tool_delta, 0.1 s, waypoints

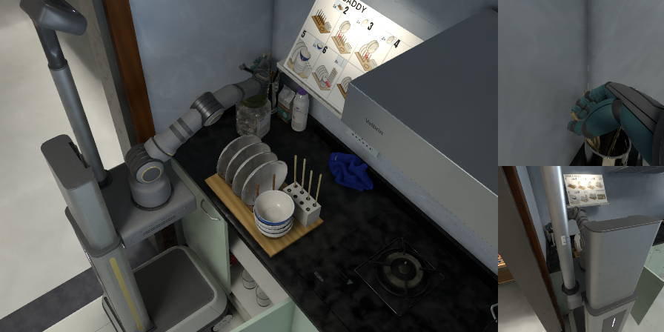R 26 1296 1600, -45 61 66, 68 -25 69, 13, tips 12 27 105, 20 52 106, 5 52 105. Base. Camera 2323, 0 77 64, 100 0 0

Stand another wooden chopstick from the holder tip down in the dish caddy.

R501500499500500500490t500506500i500493500m500495500 B500500500
